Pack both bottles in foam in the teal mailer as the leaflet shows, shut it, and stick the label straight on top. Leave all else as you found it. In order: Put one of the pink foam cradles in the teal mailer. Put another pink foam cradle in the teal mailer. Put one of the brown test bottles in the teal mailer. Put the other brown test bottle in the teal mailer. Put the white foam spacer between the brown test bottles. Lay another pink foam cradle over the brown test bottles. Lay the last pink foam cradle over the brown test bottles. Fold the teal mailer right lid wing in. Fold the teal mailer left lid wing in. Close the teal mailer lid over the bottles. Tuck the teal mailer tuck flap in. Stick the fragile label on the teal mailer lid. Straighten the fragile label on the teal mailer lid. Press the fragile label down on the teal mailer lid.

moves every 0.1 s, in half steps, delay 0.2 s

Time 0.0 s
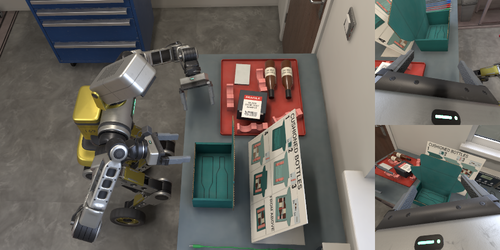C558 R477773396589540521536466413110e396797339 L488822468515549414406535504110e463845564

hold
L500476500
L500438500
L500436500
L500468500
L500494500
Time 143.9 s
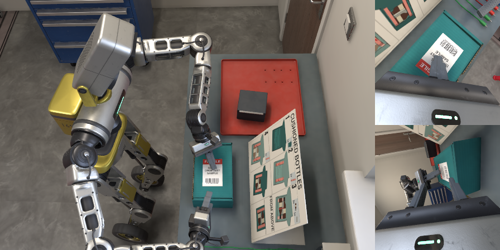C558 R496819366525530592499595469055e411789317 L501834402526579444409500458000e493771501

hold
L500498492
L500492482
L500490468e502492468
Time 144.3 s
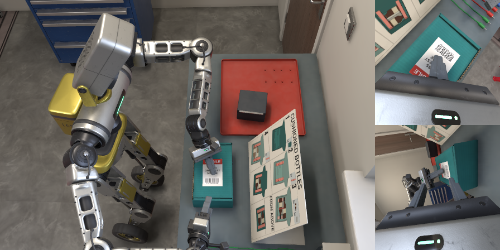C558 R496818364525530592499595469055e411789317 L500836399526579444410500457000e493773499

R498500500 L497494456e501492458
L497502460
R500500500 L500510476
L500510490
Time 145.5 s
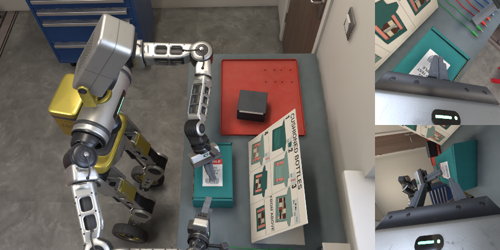C558 R495818364525530592499595469055e411789317 L499828395527578444410500457018e493768495

L489470596496496498517
L489472596498496498500
L489472596498496500514
L489472596496496500500
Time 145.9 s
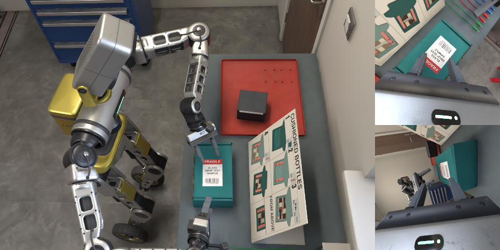C558 R496818364525530592499595469055e411789317 L497821415530577443411500454052e490764516

L489472596496496498500e446486605
L489470596e435482599
L489472588498498498500e429488593
L493484556
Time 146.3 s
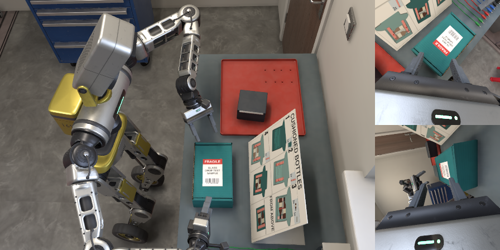C558 R496818364525530592499595469055e411789317 L495814438532575442413500452066e479761538

L498496520
hold
hold
hold
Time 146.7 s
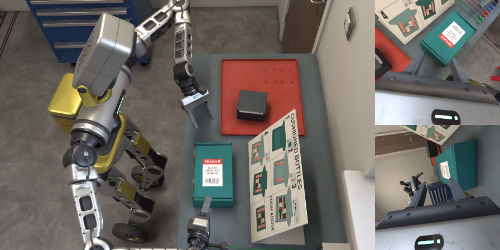C558 R496818364525530592499595469055e411789317 L494813442533574441413500451066e472761546

hold
hold
hold
hold
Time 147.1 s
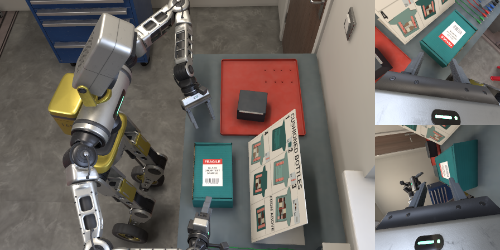C558 R496818364525530592499595469055e411789317 L494813442533574442413500451066e472761546

hold
hold
hold
hold
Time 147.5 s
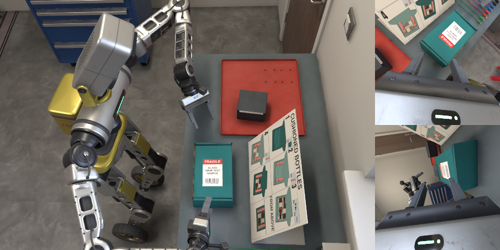C558 R496818364525530592499595469055e411789317 L494813442533574442413500451066e472761546

done
